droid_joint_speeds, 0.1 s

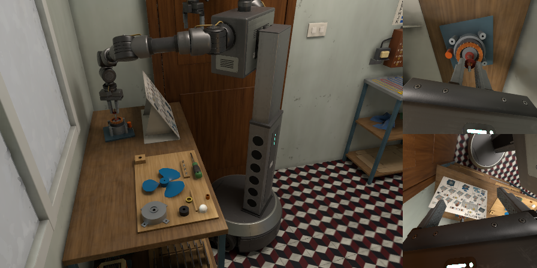R joints 144 -2 -92 109 -61 49 138, 311 45 534, -1 0 -100, -97 24 1, 110. L joints 88 40 -114 67 -66 8 59, 591 424 141, 0 0 -100, 87 50 0, 22. Torso joints 853. Base. Camera -556 1379 842, 45 -73 -52, -85 -52 -2

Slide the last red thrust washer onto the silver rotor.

[0.00, 0.00, 0.00, 0.00, 0.00, 0.00, 0.00, 0.00, -0.03, -0.01, -0.01, -0.05, 0.03, 0.01, -0.03, 0.83, 0.000, 0.000, 0.000, 0.00]
